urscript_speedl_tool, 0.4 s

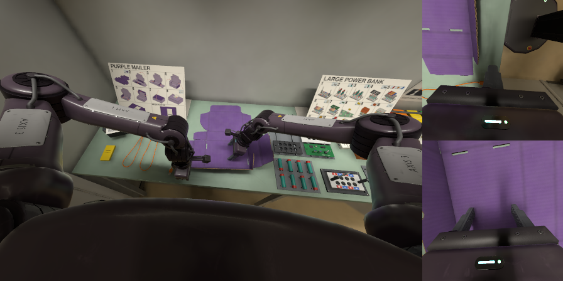R 103 678 346, -35 94 3, 9 0 100, 80. L -102 602 202, 0 100 0, -9 0 -100, 0. Base. Head 6 58. Camera 696, 0 85 52, 100 0 0

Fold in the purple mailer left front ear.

speedl(in_tool([-0.010, -0.004, 0.008, 0.00, 0.00, 0.00]), a=5) # right
rq_move(70) # right
speedl(in_tool([0.000, -0.001, 0.001, 0.00, 0.00, 0.00]), a=5) # left
rq_move(255) # left
set_base([0.000, 0.000, 0.000])
set_head([0.00, 0.00])
